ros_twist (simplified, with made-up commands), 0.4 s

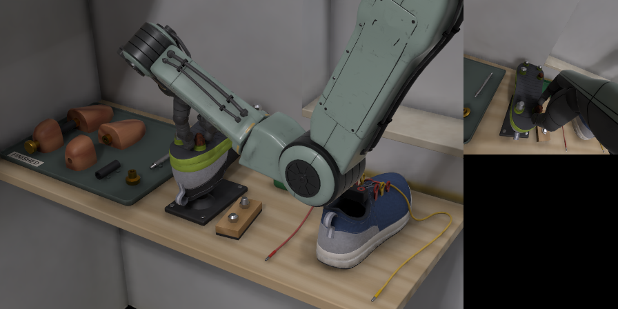R 575 -188 975, 16 -6 -98, -35 -94 0, 13, tips 20 34 149, 20 79 150, 8 53 89, -13 49 79. Camera -183 850 1647, 48 -73 -49, -85 -53 -4

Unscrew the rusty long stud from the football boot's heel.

twist: {linear: {x: -0.001, y: 0.000, z: -0.001}, angular: {x: 0.00, y: 0.00, z: 0.03}}
gripper: {position: 0.003}
thumb: {thumb_x: 0.001, thumb_y: 0.018, thumb_z: 0.000}
index: {index_x: 0.003, index_y: -0.018, index_z: 0.000}
middle: {middle_x: 0.000, middle_y: 0.000, middle_z: 0.000}
ring: {ring_x: 0.000, ring_y: 0.000, ring_z: 0.000}
